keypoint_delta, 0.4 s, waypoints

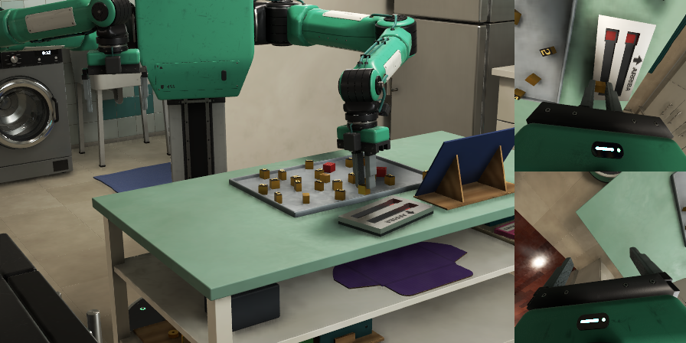R -319 350 1695, 0 100 0, 99 0 12, 110. L 222 510 1598, 6 100 -6, 65 -9 -75, 20. Base. Camera 1450, -1 29 96, 100 2 0

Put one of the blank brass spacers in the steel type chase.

R499501501 L502514441495499509519498478 B500500500
